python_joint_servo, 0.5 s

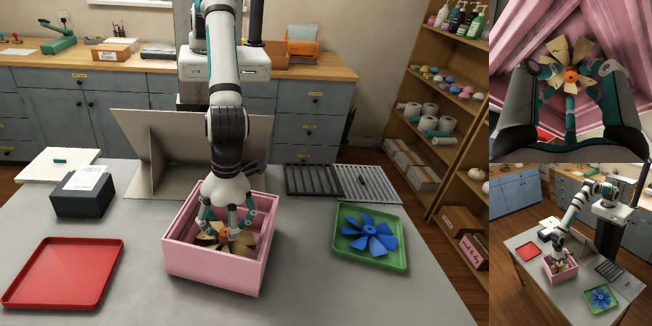R joints -1 57 72 0 50 25, 719 11 90, 0 0 -100, 91 -41 0, 58, tips 0 -37 147, 35 -11 147, 22 30 147, -22 30 147, -35 -12 147. Torso joints 804. Base. Camera 1216 -32 599, -82 13 -56, 13 99 5
arm.servo_j([-0.015, 1.001, 1.256, -0.001, 0.879, 0.435])
arm.gripper.move(0.058)
arm.move_thumb(0.000, -0.037, 0.147)
arm.move_index(0.035, -0.011, 0.147)
arm.move_middle(0.022, 0.030, 0.147)
arm.move_ring(-0.022, 0.030, 0.147)
arm.move_little(-0.035, -0.012, 0.147)
torso.move(0.804)
base.move(0.000, 0.000, 0.000)

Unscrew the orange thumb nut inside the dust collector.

arm.servo_j([-0.016, 1.051, 1.235, -0.001, 0.849, 0.435])
arm.gripper.move(0.024)
arm.move_thumb(0.000, -0.018, 0.147)
arm.move_index(0.019, -0.006, 0.147)
arm.move_middle(0.011, 0.015, 0.147)
arm.move_ring(-0.011, 0.015, 0.147)
arm.move_little(-0.019, -0.006, 0.147)
